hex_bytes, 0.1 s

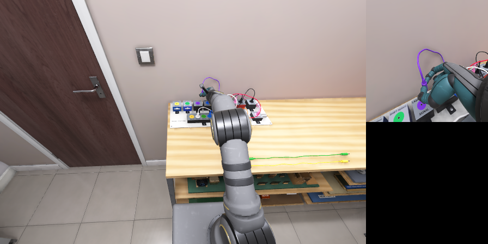R 112 513 707, -57 61 55, 69 -1 72, 3, tips 15 27 91, 18 46 92, 6 38 53. Base. Camera 645, 0 73 68, 100 0 0

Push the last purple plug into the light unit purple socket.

7AF8058738018147FAFFF800800800800800800800800800800800800
